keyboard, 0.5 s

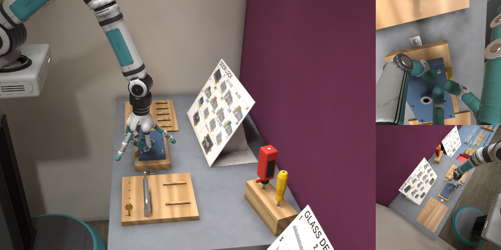R -153 810 1196, -3 100 1, -52 -2 85, 16, tips 0 -16 133, 109 -35 133, 9 13 133, -10 13 132, -112 -36 129. Base. Camera 1713, 1 51 86, 100 -2 0

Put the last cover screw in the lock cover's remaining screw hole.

> a5 r1 s82 q2 l1 z2 middle 1 1 0 ring -1 1 0
